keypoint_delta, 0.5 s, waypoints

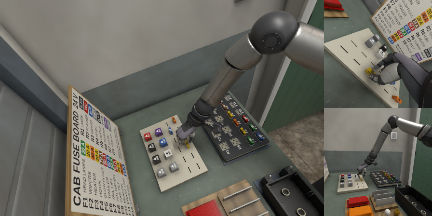R -28 684 360, 0 100 0, -94 0 -35, 8, tips 13 25 104, 13 54 105, 6 36 62, -8 34 55. Base. Camera 737, -15 77 63, 98 19 0

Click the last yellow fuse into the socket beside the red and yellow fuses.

R500513500492499497506499503t500508500i501492500m500500500r500500500 B500500500
